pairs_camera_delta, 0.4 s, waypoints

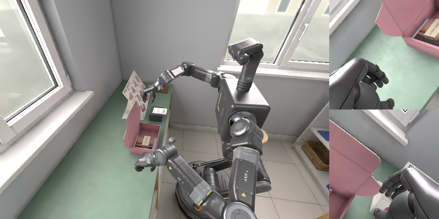R -114 -59 1065, -11 78 62, -98 -19 6, 31, tips 15 24 124, 21 70 125, 4 70 125, -12 71 122, -27 73 109. L -85 294 774, -3 79 61, 89 30 -35, 31, tips 15 -24 124, 21 -70 126, 4 -70 125, -12 -70 122, -27 -73 109. Base. Camera 1611, 3 -79 -61

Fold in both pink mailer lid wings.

R: position x=-70 y=+14 z=+16 rotation rx=-2.3 ry=+13.3 rz=-0.7 grip=-1 thumb thumb_x=+0 thumb_y=+0 thumb_z=+0 index index_x=+0 index_y=+0 index_z=+1 little little_x=+0 little_y=+0 little_z=+0 | L: position x=-59 y=-101 z=+31 rotation rx=+1.9 ry=-8.9 rz=-1.5 grip=+1 thumb thumb_x=+0 thumb_y=+0 thumb_z=+0 index index_x=+0 index_y=+0 index_z=+0 middle middle_x=+0 middle_y=+0 middle_z=+0 ring ring_x=+0 ring_y=+0 ring_z=+0 little little_x=+0 little_y=+0 little_z=+0 | base forward=+0 left=+0 turn_left=+0.0
